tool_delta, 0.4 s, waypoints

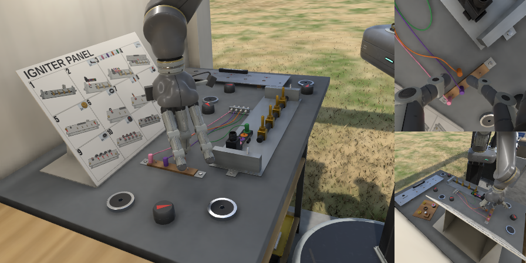R -68 372 671, 2 100 -4, 31 -4 -95, 28, tips 0 -30 176, 30 125 157, 0 21 178, -30 125 157. Base. Camera 428, -3 46 89, 100 8 0

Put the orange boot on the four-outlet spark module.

R500500502500499497495t500505500i500499500m500500500r500500500 B500500500
